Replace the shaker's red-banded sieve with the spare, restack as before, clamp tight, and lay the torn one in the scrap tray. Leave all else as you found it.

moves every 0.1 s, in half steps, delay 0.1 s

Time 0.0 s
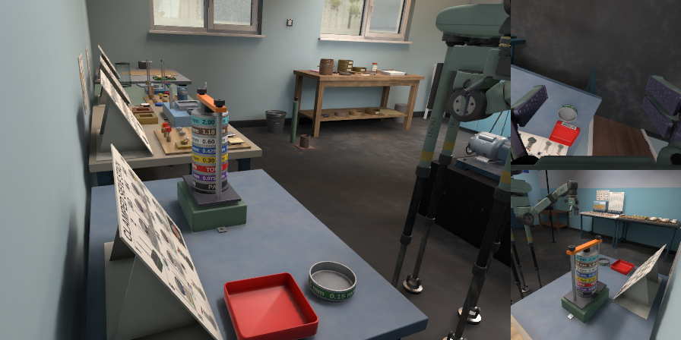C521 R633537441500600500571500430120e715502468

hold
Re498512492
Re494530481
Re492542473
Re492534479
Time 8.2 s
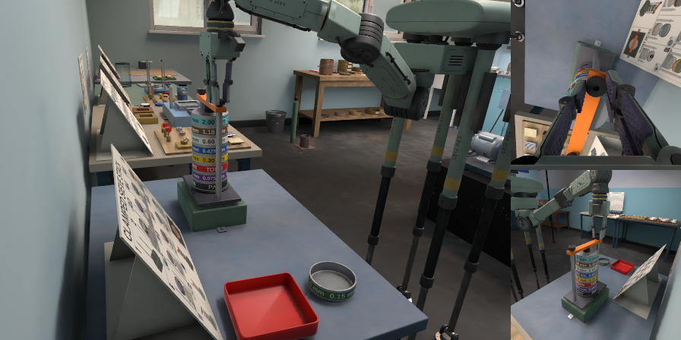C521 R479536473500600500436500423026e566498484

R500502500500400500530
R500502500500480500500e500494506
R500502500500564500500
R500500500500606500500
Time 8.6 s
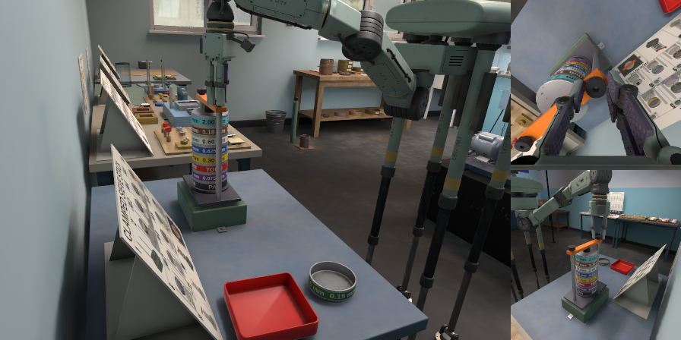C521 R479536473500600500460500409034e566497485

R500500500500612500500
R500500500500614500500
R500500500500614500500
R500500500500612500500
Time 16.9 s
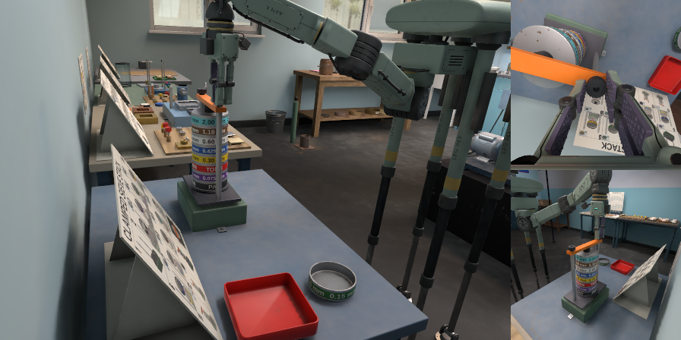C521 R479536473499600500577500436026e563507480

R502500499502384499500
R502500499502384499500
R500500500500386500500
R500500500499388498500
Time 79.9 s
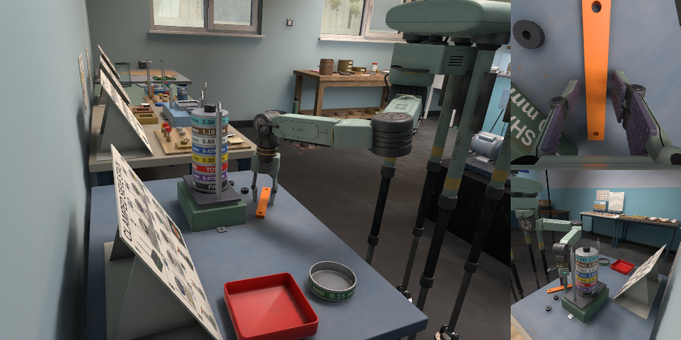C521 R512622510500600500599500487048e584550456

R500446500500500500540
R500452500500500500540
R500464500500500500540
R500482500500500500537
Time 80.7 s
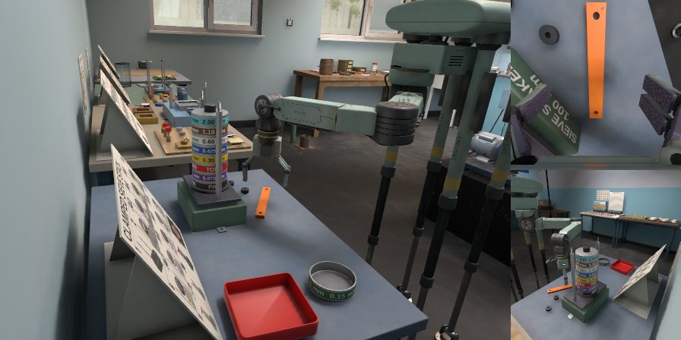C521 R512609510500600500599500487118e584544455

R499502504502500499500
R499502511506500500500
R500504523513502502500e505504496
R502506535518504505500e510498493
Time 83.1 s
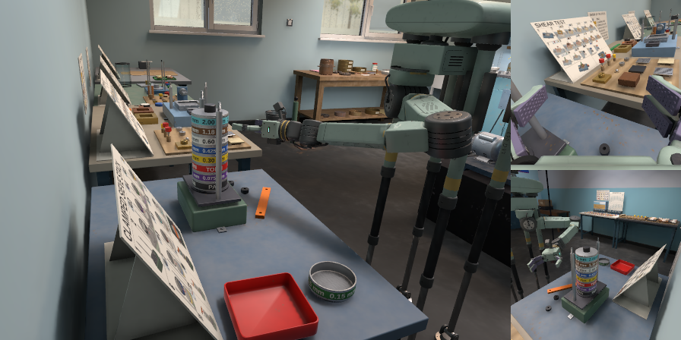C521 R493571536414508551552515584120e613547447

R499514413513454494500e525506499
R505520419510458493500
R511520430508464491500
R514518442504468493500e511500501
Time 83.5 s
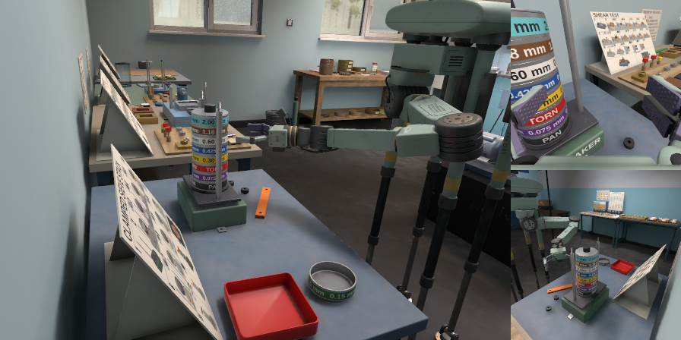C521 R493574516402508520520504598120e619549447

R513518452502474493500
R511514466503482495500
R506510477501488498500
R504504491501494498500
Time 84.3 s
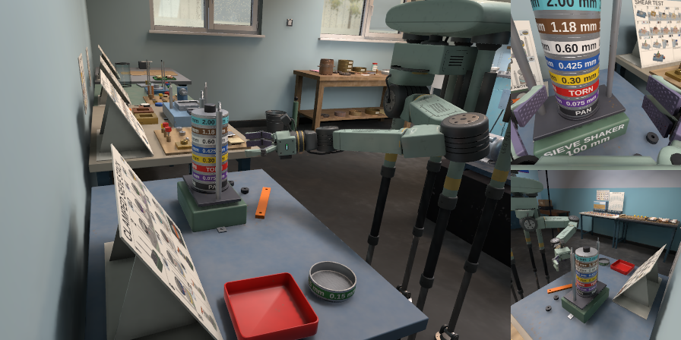C521 R496578504401514499499500600120e622548447

R493498498499494498500
R488498495501484496500
R481500491502476493500
R478502488502470493500
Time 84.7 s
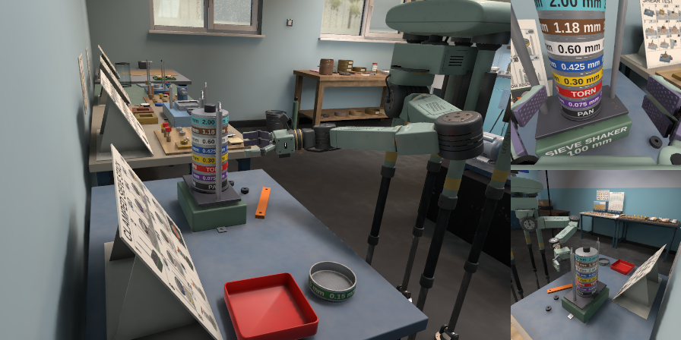C521 R493578503402517489489499599120e615547447

R471502486502466491500
R466502483502466491500
R447500476502470491500
R428500469500478494500
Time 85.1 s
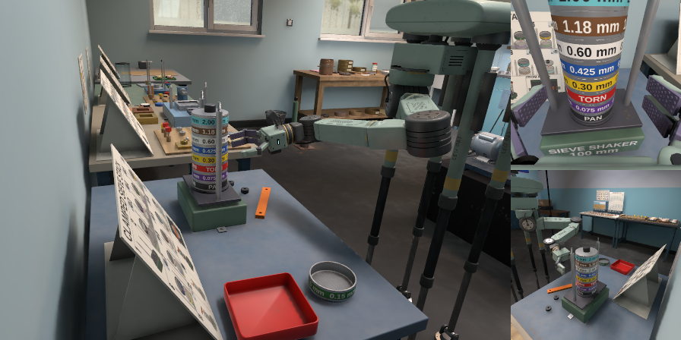C521 R487578500407522469469499595120e602548449

R426500468
R433500472
R450498477500500500500
R464498484500500500477
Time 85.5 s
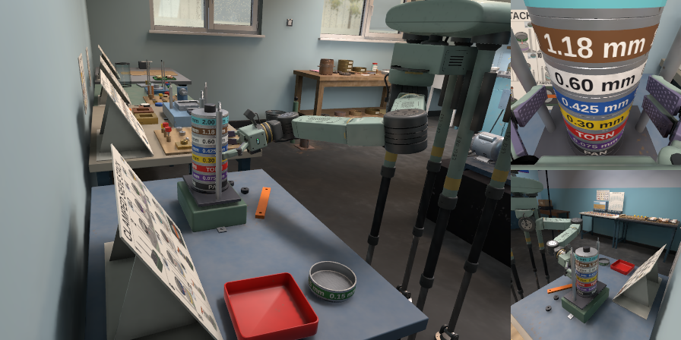C521 R471578493410524463462500592120e589548453

R481500491
R493500498
hold
hold
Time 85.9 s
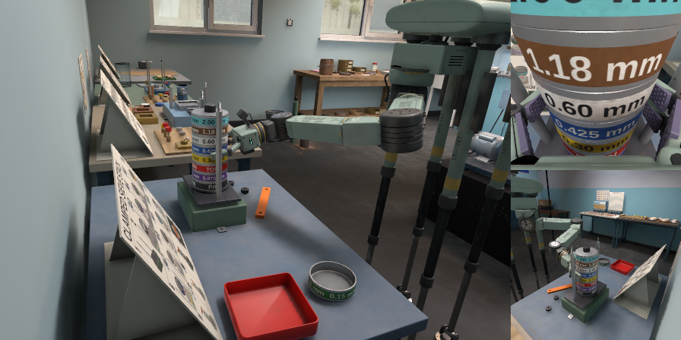C521 R469578492410524463462500592104e588548454

hold
hold
R500500500500500500494
hold
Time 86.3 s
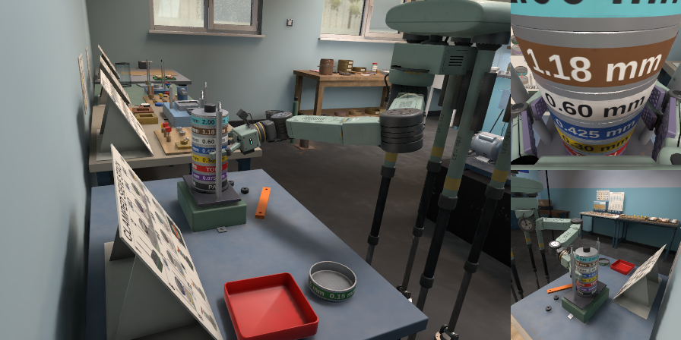C521 R469578492410524463462500592101e588547454

hold
R500488500
R500478500
R507468504
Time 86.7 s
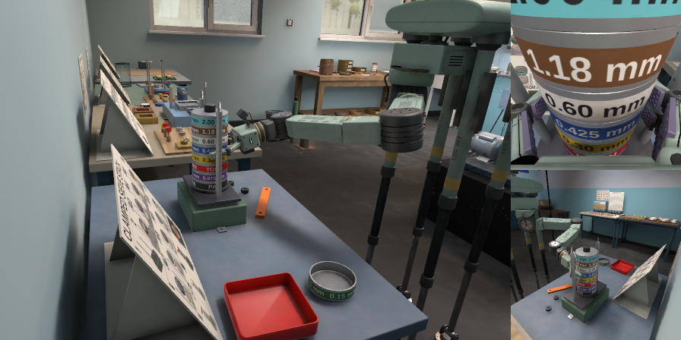C521 R469578492411525463462500592101e588547454

R522470510
R547478519
R571488527
R587494520
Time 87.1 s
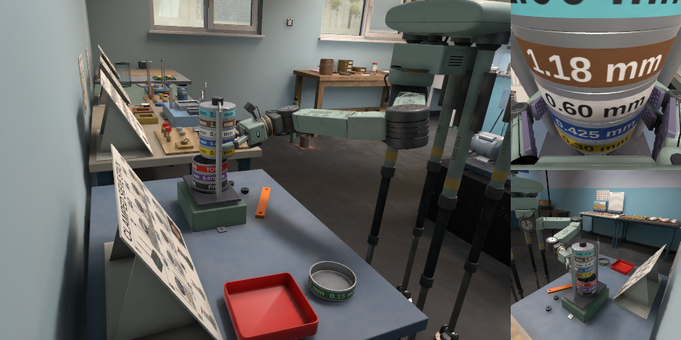C521 R475573495410524463462500592101e590544453

R594498501
R577500458
R554502422
R542504402
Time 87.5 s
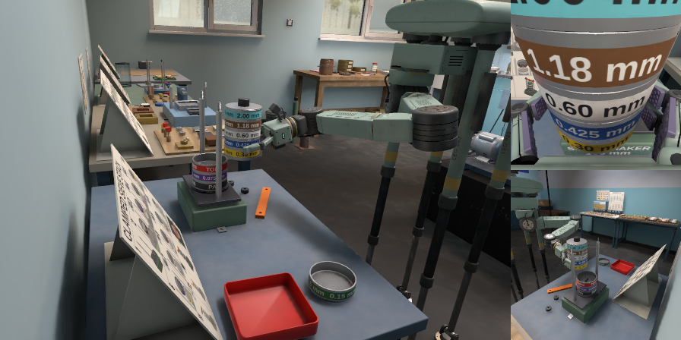C521 R494574489410524463462500592101e611543447

R542504400
R540504403
R539508399
R536520404
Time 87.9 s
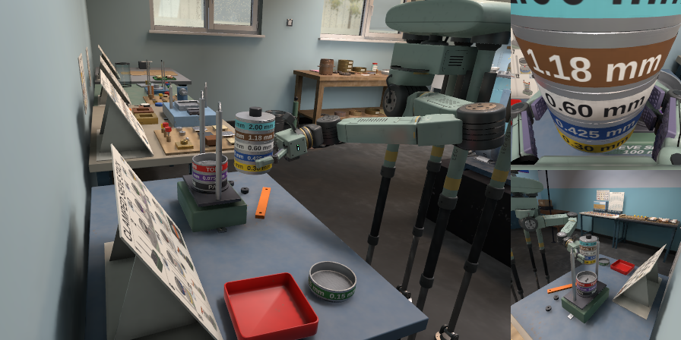C521 R501575470410524463462500593101e629541447

R534536411
R524562433
R510584455
R501598477
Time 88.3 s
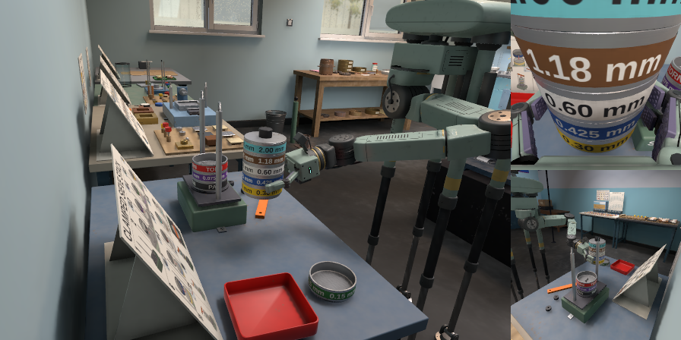C521 R507588452410524463462500593101e645550449

R497604490
R495600497
R494594500
R496572499
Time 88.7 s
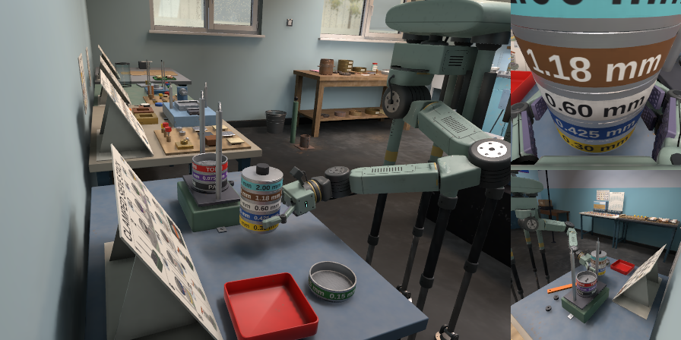C521 R505611451410524463462500592101e644569453

R498548501
R501532502
R501520502
R502508499
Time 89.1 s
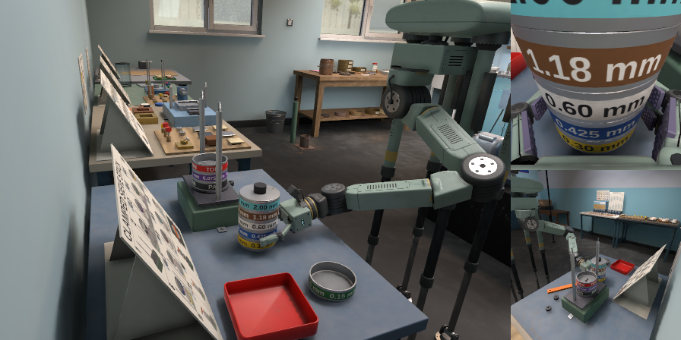C521 R505619451410524463462500592101e644576455

R500504500500500500519
R500500500
hold
hold
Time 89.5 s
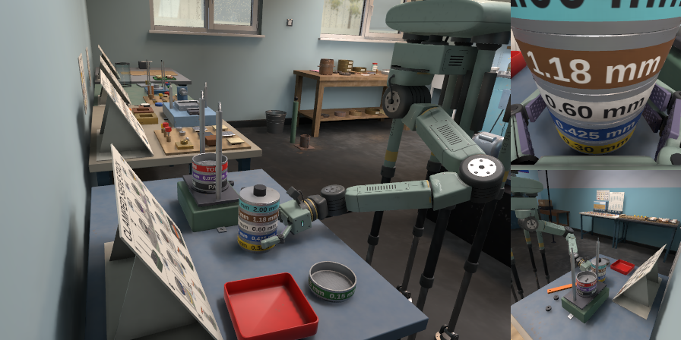C521 R505619451410524463462500592115e644576455

hold
hold
R517486508
R536468516
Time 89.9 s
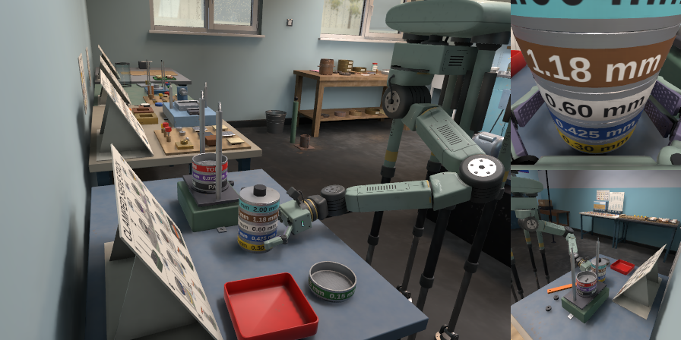C521 R505619451410524463462500592120e644577455

R553452526
R559442537501500498500
R545444560504500493500
R522450583505500488500e484440480
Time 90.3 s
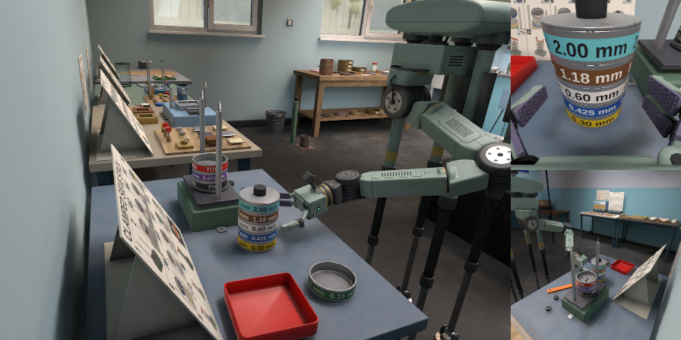C521 R516609457411526463462500592120e653568455

R496460593508500483500e442450471
R477462592508500479500e409450466
R455462586508500479500
R438460572508500479500
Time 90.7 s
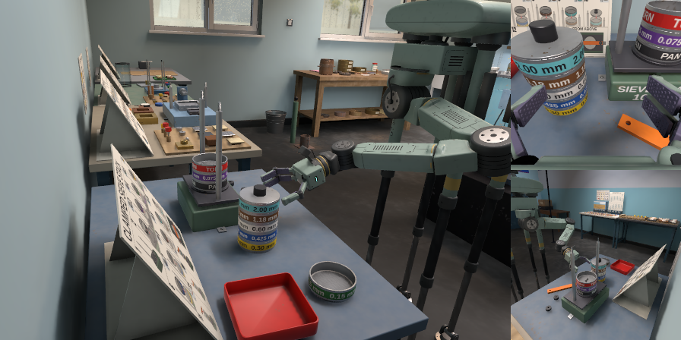C521 R515600477415539465462500592120e643556450

R426460559508500479500
R419456551509500481500
R415452550507500481500
R417454545507500481500
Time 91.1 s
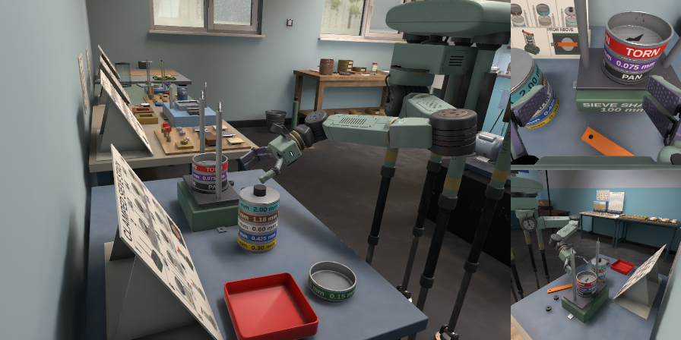C521 R497590490423555467461500592120e608543448

R412458541508502483500
R410468528508502485500
R414488506505500490500
R427508484
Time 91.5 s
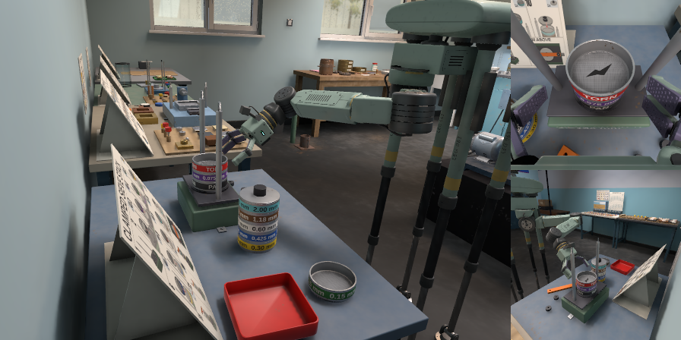C521 R480583496429564470462500592120e592536453

R443516477
R461516480501502502477
R482510489
R492504494
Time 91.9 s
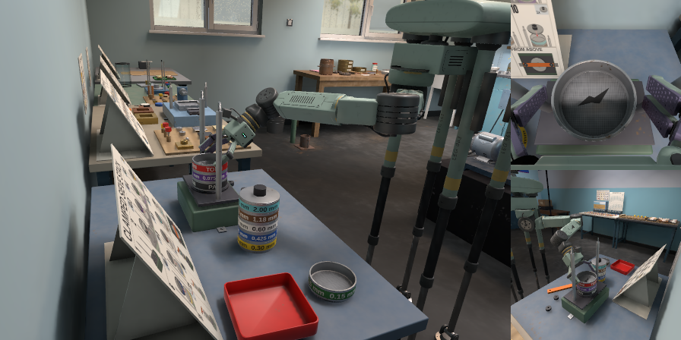C521 R469586493429565471462500592119e584538456

hold
hold
hold
hold
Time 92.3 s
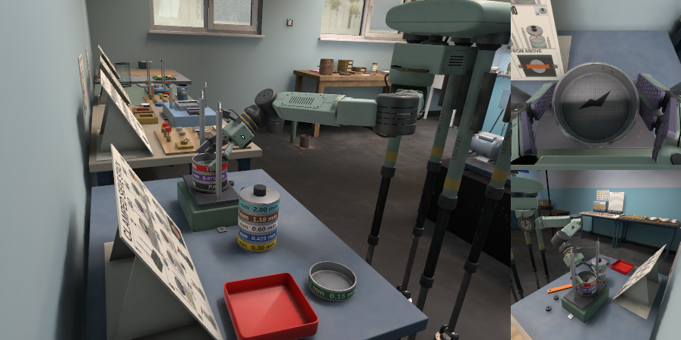C521 R468586492429564471462500593101e584538456

R502502499500498500494
hold
R500502500500500500500
hold
R500500500
R500490500
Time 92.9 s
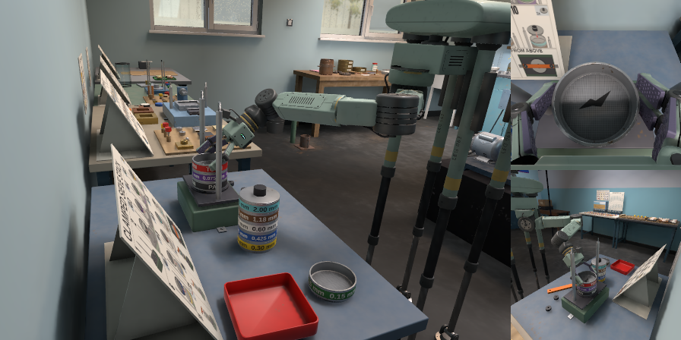C521 R469586492429564471462500592101e584538456

R502478499
R512472505
R529474512
R555482523
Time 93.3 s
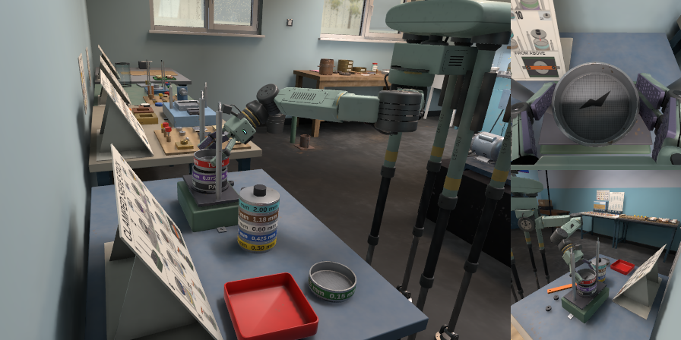C521 R470582493429564471462500592101e584536456

R577492527
R588494508500496500500
R581490472500490500500
R560488434499486498500
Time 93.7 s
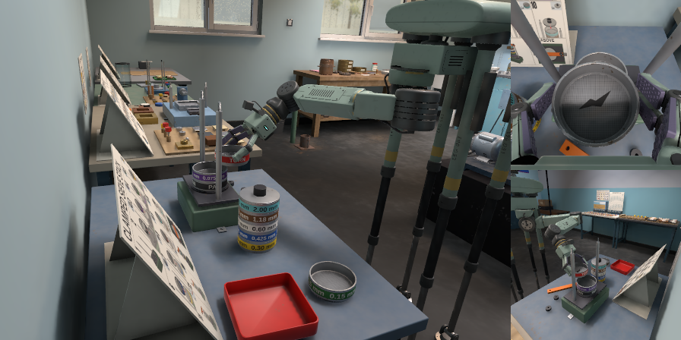C521 R487580496429564469460500592101e593535452

R540488409499484498500e572486483
R528488396500482500500e566486489
R527486394500482500500
R527486394500482500500
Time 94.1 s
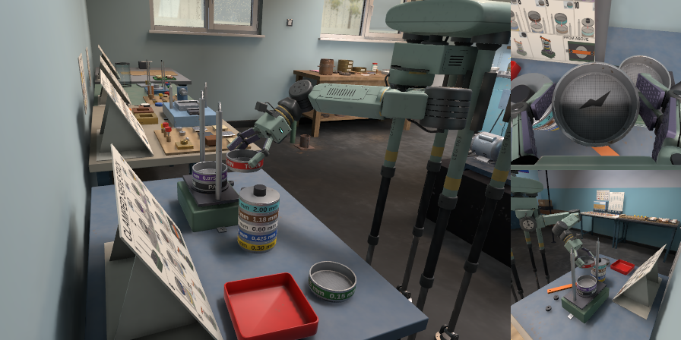C521 R496577474434564460448500586101e611532448

R527488392500482500500
R526492397500482500500
R524492397500484500500
R523496393500484500500
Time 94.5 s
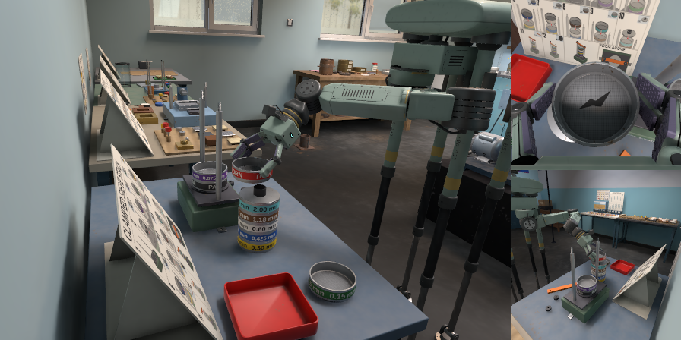C521 R500575454439564453439500579101e620532447

R521502396498482501500
R520516396498482501500
R516532399500482500500
R517544403500482500500e506520498
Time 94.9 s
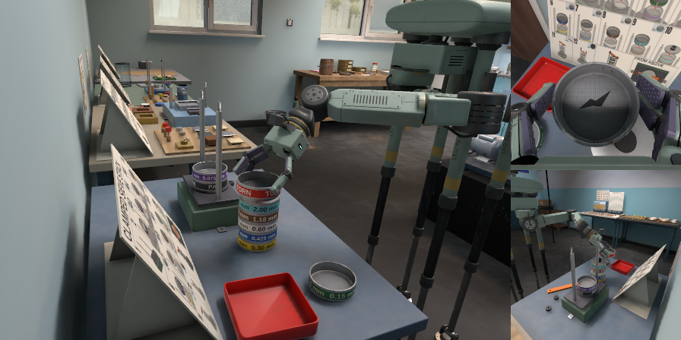C521 R505578429446564445428500570101e627535447

R516550406498482501500
R517554409498482501500
R514558414500484500500
R515560416500484500500
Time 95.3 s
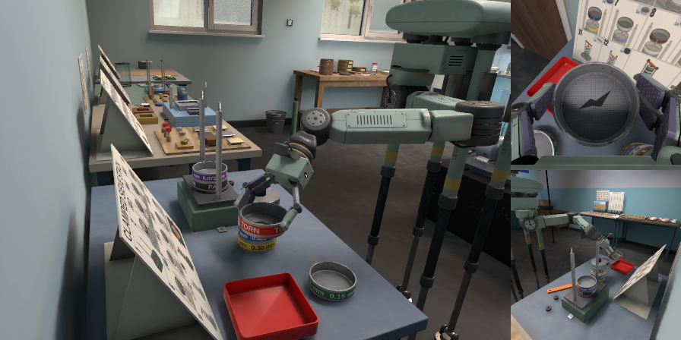C521 R508588411453564439421500561101e627539447

R515560416500484500500
R515562416500482500500
R511556424498484501500
R510546441498488501500
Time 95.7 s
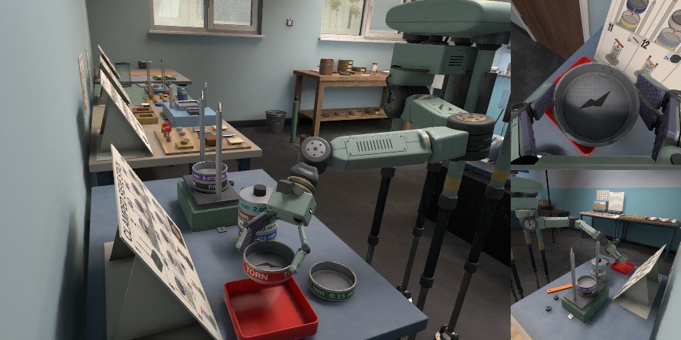C521 R511601393461565434414500551101e624548447

R507532458498492501500
R503514480
R500504494
hold
